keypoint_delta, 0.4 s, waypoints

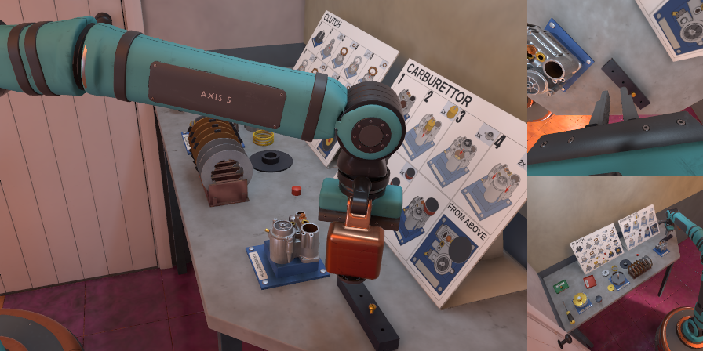R 134 491 603, 0 100 0, 97 1 -23, 20. Camera 581, 0 50 87, 100 0 0

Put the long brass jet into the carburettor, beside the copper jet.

R525528459504500505499500491
